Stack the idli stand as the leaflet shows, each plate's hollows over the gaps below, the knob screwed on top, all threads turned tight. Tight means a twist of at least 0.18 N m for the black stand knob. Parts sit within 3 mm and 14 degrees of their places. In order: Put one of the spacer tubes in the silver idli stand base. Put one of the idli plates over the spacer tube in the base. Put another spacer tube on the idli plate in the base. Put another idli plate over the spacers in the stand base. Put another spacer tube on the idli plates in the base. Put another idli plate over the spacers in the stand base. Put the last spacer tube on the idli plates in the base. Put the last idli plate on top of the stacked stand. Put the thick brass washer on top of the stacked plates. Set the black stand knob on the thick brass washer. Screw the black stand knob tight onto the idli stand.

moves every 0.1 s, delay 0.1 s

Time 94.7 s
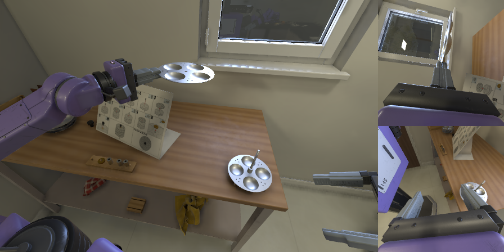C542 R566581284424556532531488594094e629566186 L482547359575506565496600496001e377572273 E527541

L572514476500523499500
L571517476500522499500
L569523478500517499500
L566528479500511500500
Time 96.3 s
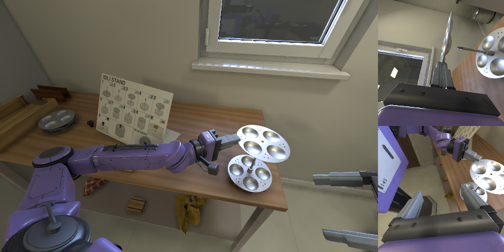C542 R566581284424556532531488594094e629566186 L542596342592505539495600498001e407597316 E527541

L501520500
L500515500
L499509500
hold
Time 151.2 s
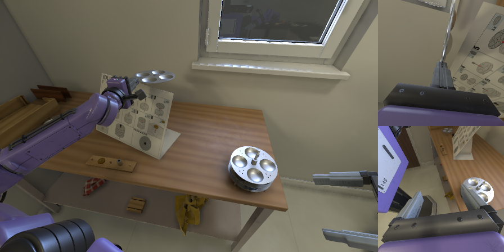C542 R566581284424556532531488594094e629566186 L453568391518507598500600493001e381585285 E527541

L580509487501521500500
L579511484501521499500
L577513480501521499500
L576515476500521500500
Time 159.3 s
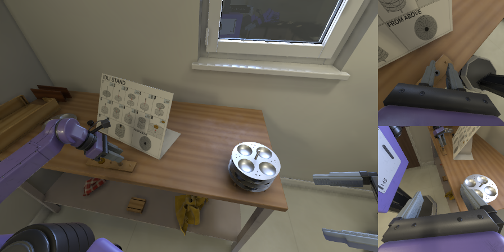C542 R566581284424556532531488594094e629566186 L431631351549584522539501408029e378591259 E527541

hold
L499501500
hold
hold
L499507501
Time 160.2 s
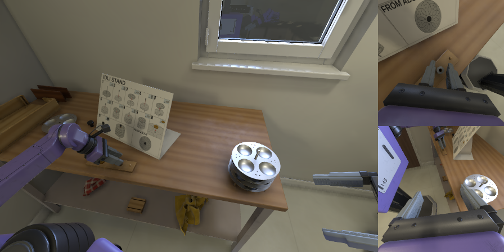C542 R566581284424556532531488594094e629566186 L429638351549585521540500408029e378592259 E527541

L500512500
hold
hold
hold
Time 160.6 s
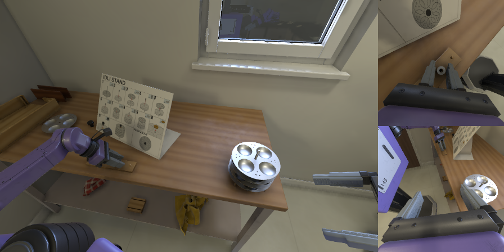C542 R566581284424556532531488594094e629566186 L429642351549585521540500408029e378592259 E527541

L500500500500500500471
hold
hold
hold
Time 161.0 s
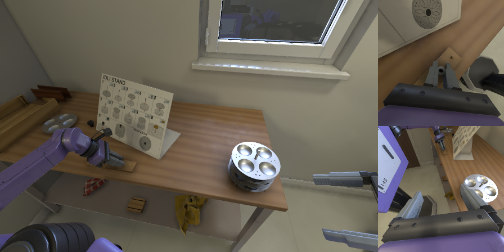C542 R566581284424556532531488594094e629566186 L429642351549585521540500408018e378592259 E527541

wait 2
L500490500
L503480500
L516474500
L532474499500501500500
L548477499
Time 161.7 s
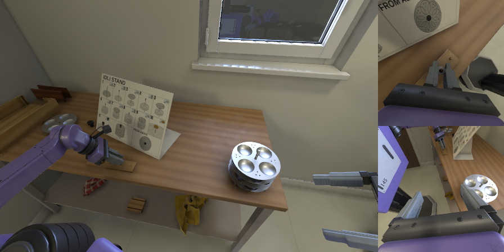C542 R566581284424556532531488594094e629566186 L430637351549585521540500408018e378592260 E527541

L559480499500502500500
L566482498
L569483497500502500500
L570484496
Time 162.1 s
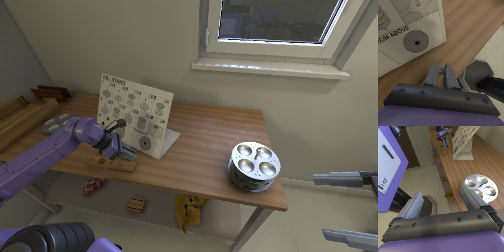C542 R566581284424556532531488594094e629566186 L447630352549585521538500408018e378590268 E527541

L571484495500502499500
L571484494
L570483494500502499500
L570483494
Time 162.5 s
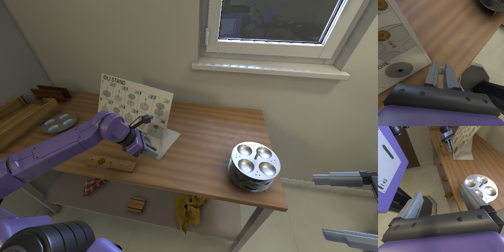C542 R566581284424556532531488594094e629566186 L470625350549585519537500407018e381585284 E527541

L570482493500502499500
L570482493
L570481492500502499500e542466551
L569480491e547467547
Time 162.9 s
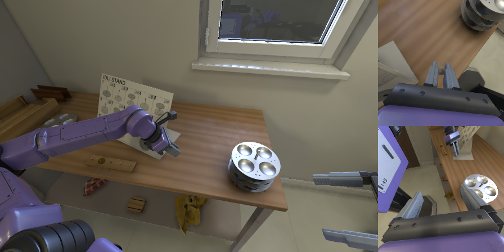C542 R566581284424556532531488594094e629566186 L492620349549585518535500406018e389574302 E527541

L569480491500502499500e553471544
L570479490501502499500
L570478490501502499500
L570478489500502499500
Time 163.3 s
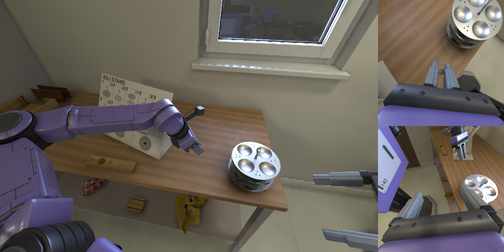C542 R566581284424556532531488594094e629566186 L514614346550585517533500406018e405564317 E527541

L569478489500502499500
L568479489
L566479489500502499500
L560482490
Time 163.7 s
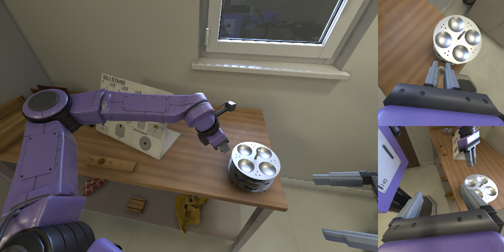C542 R566581284424556532531488594094e629566186 L536607343550585516531500405018e425556325 E527541

L553485491
L544490493
L535495495501501499508
L523501498
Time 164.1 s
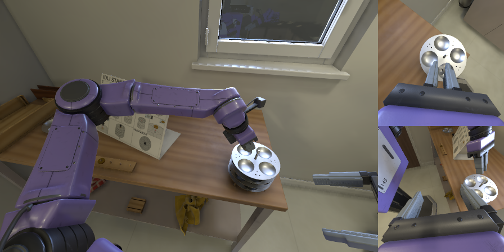C542 R566581284424556532531488594094e628566186 L554602340550585516530500405018e442551328 E527541

L512505499
L505505500500500500500
hold
hold
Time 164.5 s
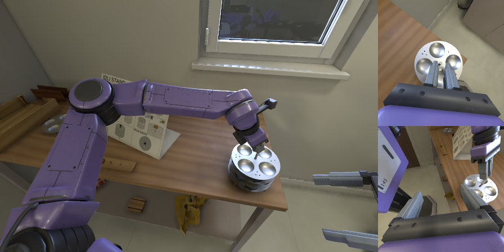C542 R566581284424556532531488594094e628566186 L560603339551585516529500404018e448551328 E527541

hold
hold
L499500500
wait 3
L505500501
L510501503
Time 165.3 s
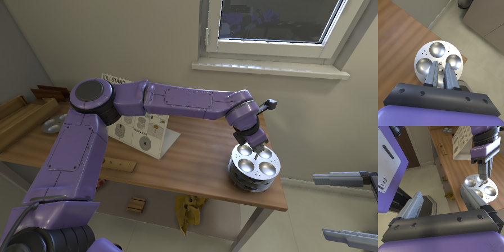C542 R566581284424556532531488594094e629566186 L560603339551585516530500404018e448552328 E527541

L513501504
L512502504
L508502503
L504503501
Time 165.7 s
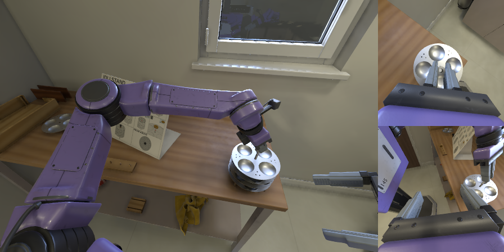C542 R566581284424556532531488594094e628566186 L563604340550585516529500404018e451552328 E527541

L502505501500500501500
L501508500
L501510501499500503500
L502512501
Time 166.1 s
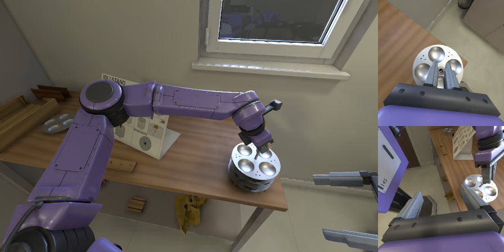C542 R566581284424556532531488594094e629566186 L564605341550585516529500404018e453552328 E527541

L501513500499500502500
L501513500
L500510500
hold
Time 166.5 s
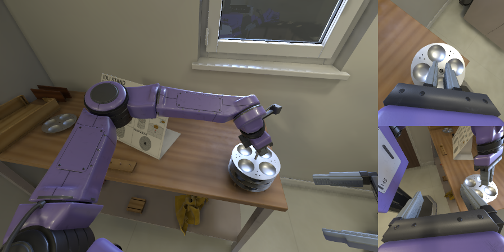C542 R566581284424556532531488594094e629566186 L564609341548587515529500404018e455554329 E527541

hold
hold
hold
L500507500501500498500
L500514500501500497500
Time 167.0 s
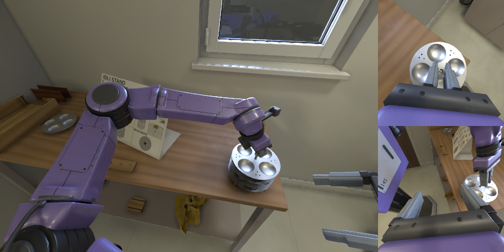C542 R566581284424556532531488594094e629566186 L564611341548587515529500404018e455554329 E527541

L499518500501500497500
L499517500501500498512
L499511500
L500506499
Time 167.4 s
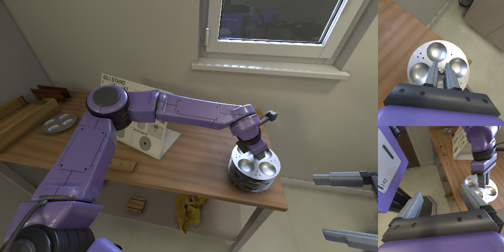C542 R566581284424556532531488594094e629566186 L564615341550585516530500404029e454557330 E527541

hold
L499499499
L493491498499500502500
L485483496499500504500
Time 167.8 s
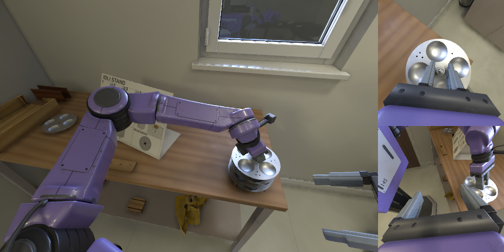C542 R566581284424556532531488594094e629566186 L564617341551585516530500404029e453557330 E527541

L479478496499499504500
L473478497501499504500
L461485503503498505500
L448493510506496507529
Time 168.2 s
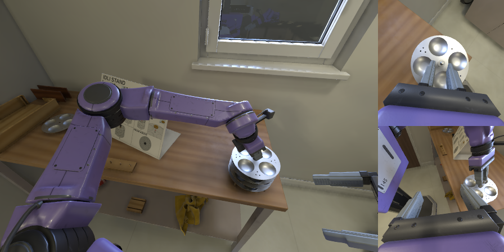C542 R566581284424556532531488594094e629566186 L559611340547587516530501405029e449553329 E527541

L436500515508495508500
L430504518509494509500
L427506520509494510500
L426507521510493510500
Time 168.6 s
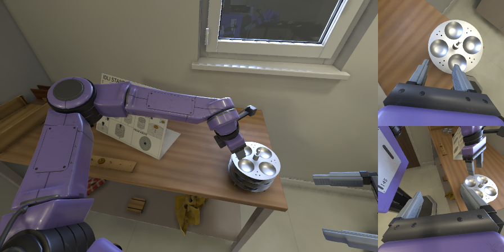C542 R566581284424556532531488594094e629566186 L541610343540588525534511407058e435550326 E527541

L426507521510493510500
L426508521510493510500
L426508521510494511500
L426508521510494511500
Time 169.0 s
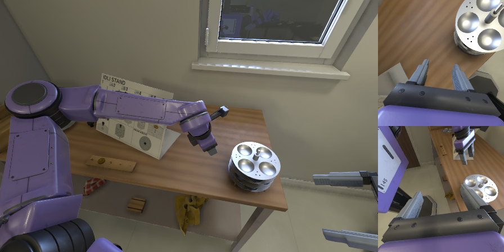C542 R566581284424556532531488594094e629566186 L517612350528589537539524411058e419550321 E527541

L426508521510494511500
L426508521510493510500e452529473
L426509521510493510500
L426509522510493510500
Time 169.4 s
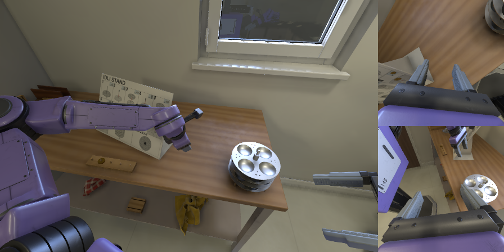C542 R566581284424556532531488594094e629566186 L493614357516586548541538417058e403556313 E527541

L426509522510493511500
L426508521510493511500
L426509521510493511500
L426509521510493511500
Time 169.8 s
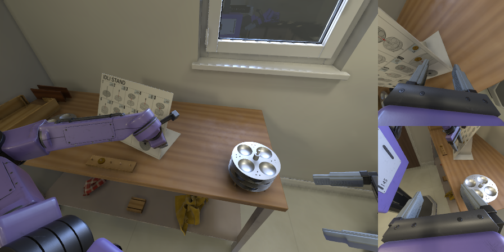C542 R566581284424556532531488594094e629566186 L470617363503582558542551425058e390571302 E527541

L426509521510493511500
L425509520510493511500
L424508520510492511500
L423508520510492511500
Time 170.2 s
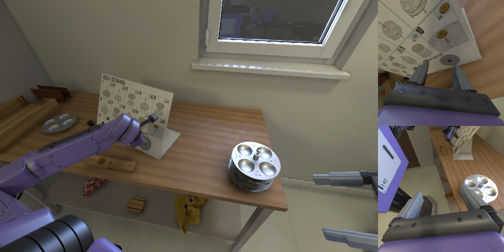C542 R566581284424556532531488594094e629566186 L447619370491575566540563434058e383591287 E527541

L423508521510492511500
L423508521510493511500
L424508521510493511500
L424508520510493511500
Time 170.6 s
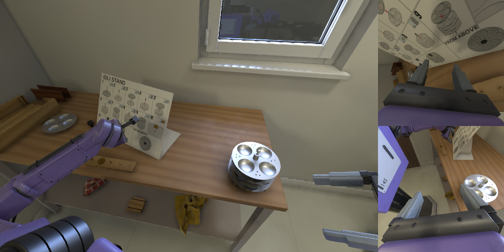C542 R566581284424556532531488594094e629566186 L423622377478565572538574444058e382601274 E527541

L425508520510493511500
L425508520510494511500
L425508520510494511500e506515485
L425508519510494511500e507516489
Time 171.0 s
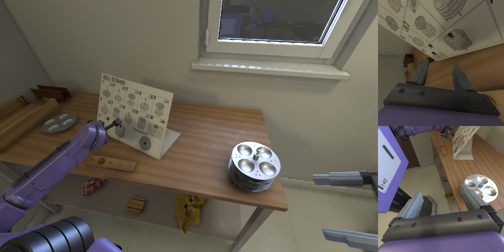C542 R566581284424556532531488594094e629566186 L400624383466554577532583455058e383606266 E527541

L425508519511493510500
L426509519511493510500
L426510519510493510500
L427509519510494511500e508514510
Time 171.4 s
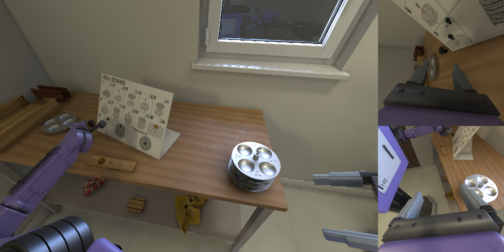C542 R566581284424556532531488594094e629566186 L376627389455541579526591467058e385611264 E527541

L428509519510494511500e510515515
L432510518509494510500e513517519
L439511516508495509500e511512521
L448511513507495507500e508505522
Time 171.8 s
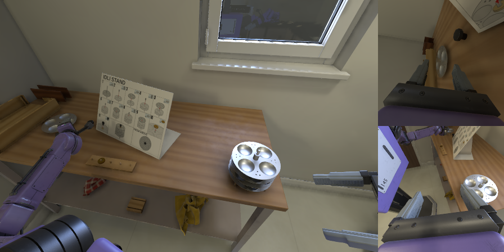C542 R566581284424556532531488594094e629566186 L353629396446527580517596479058e387615268 E527541

L458510511506496506500e504500520
L468509508505497505500e503498517
L480507505e502498512
Le501499506
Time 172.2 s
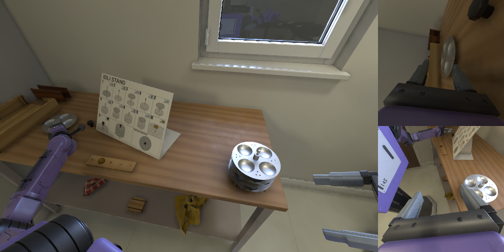C542 R566581284424556532531488594094e629566186 L339633399441517578511598487058e389616274 E527541

L496501501
hold
hold
hold
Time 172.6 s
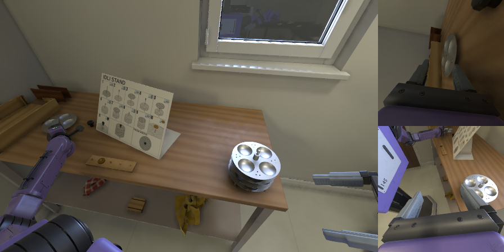C542 R566581284424556532531488594094e629566186 L336634400440515578510599488058e390616276 E527541

L497507504e500497506
L494512507e500495512
L491513511e501494517
L490509512e502493517
L492505509e501494513
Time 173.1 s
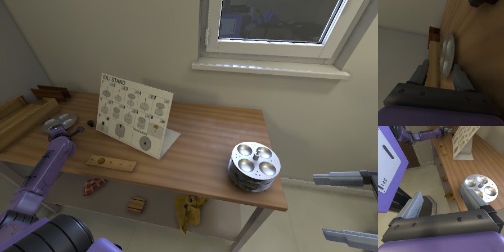C542 R566581284424556532531488594094e629566186 L335637402440515578510599488058e390615279 E527541

hold
hold
hold
hold
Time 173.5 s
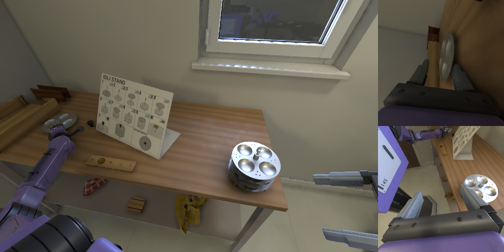C542 R566581284424556532531488594094e629566186 L333638404440515578510599488058e390613282 E527541

L500500500
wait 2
L499500501e499497502
L497500503e499495505
L496500505e499493508
L495501507e500492510
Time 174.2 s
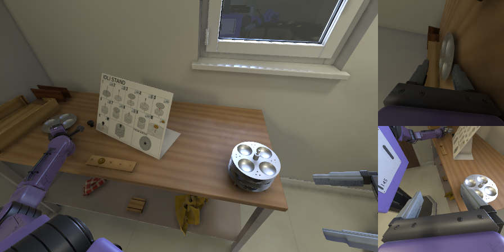C542 R566581284424556532531488594094e629566186 L332638404440516578510599488058e390612283 E527541

L494501509e501492513
L494500508500500500471e501492513
L495500506e500493509
L496500504500500500460e499493506
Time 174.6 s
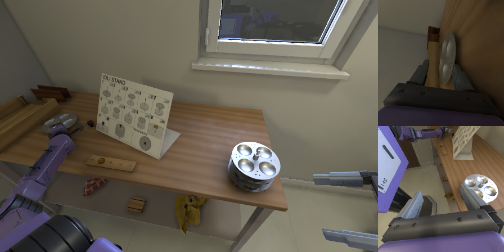C542 R566581284424556532531488594094e628566186 L331638407440515578510599488058e390610287 E527541

L498499502500500500470e498493504
L499499501e498495503
Le499496501
hold
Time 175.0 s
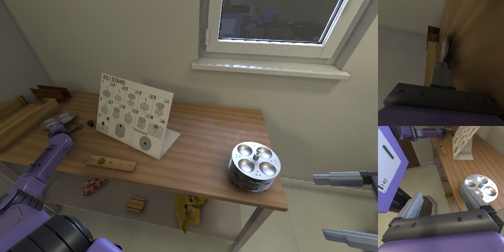C542 R566581284424556532531488594094e629566186 L330638408440516578510599488001e390608288 E527541

hold
hold
hold
L500486499e492485497
L500472499501501501500e485473494
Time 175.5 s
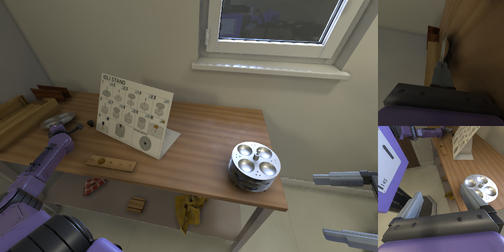C542 R566581284424556532531488594094e629566186 L330638408440516578510599487001e389607288 E527541

L502454499501505500500e480465487
L507442499501509500500e480467481
L512432497501512500500e481470475
L516428495501513500500e484475471
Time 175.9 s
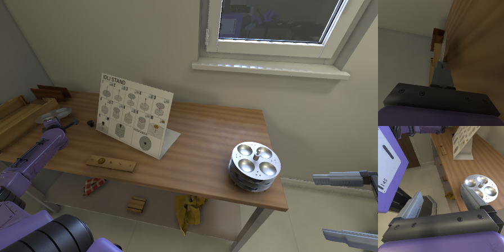C542 R566581284424556532531488594094e629566186 L330627407443516581510599488001e384598285 E527541

L521425492501513501500
L525425490502513501500
L532427488502514501500
L539431487502514501500
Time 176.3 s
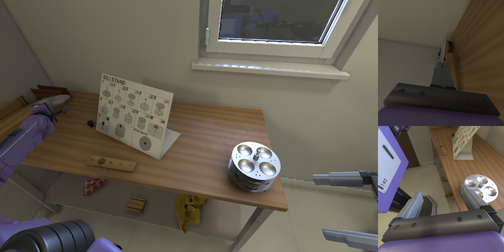C542 R566581284424556532531488594094e629566186 L336605405455516588508599487001e379589275 E527541

L546436487502513501500
L553441488502513501500
L559448489502513500500
L563455491502513500500
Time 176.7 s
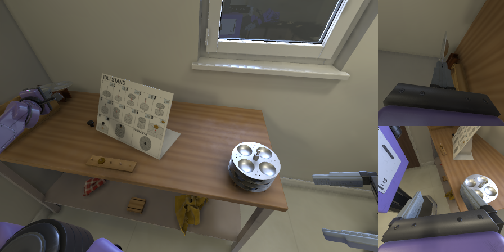C542 R566581284424556532531488594094e629566186 L350584402469514594506599487001e377580267 E527541

L568463493502513500500
L571469495501513500500
L574476497501513500500
L576481498501513500500
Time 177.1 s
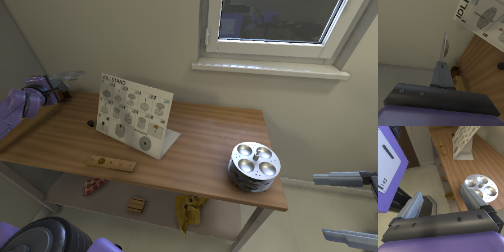C542 R566581284424556532531488594094e629566186 L371571400483513598504599488001e376576263 E527541

L577485500502513500500
L578489501502513500500
L579492502502513500500
L579496502501513500500
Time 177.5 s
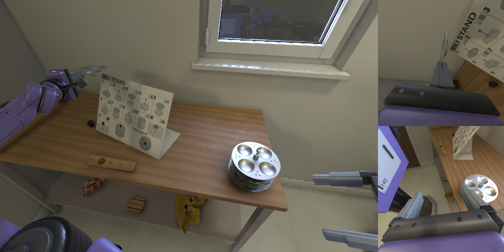C542 R566581284424556532531488594094e629566186 L396566400497512599503599488001e376575266 E527541

L580499502501514500500
L580500501501514500500
L580502500501514500500
L580504500502514500500
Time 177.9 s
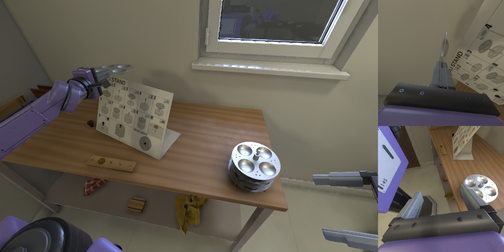C542 R566581284424556532531488594094e629566186 L421565401511511599501599489001e377576273 E527541

L580505499502514499500
L580507497501515499500
L579507495501515500500
L579508492501515500500
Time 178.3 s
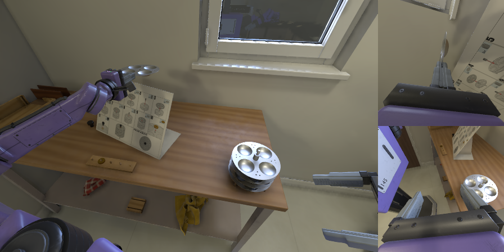C542 R566581284424556532531488594094e629566186 L447567401527510596500599490001e380576284 E527541

L579508489502515500500
L578509486501515500500
L577509483501515500500
L576510480501515499500
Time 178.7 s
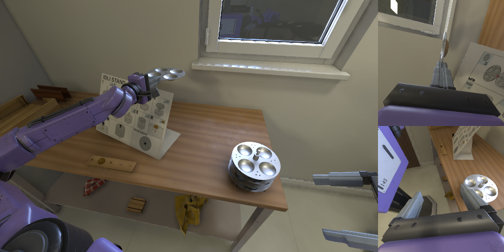C542 R566581284424556532531488594094e629566186 L472569398542509590498600491001e385576295 E527541

L575509475501515499500e522501532
L574510471501515499500e523503531
L571509465501515500500e524503529
L569509460502515500500e524503527
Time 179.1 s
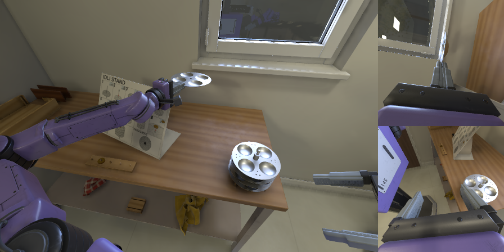C542 R566581284424556532531488594094e629566186 L497572391556508582497600492001e393575306 E527541

L565508454502516500500e523503524
L561509450501516499500e523504520
L557509445501516499500e522505518
L553510442501515499500e521508517
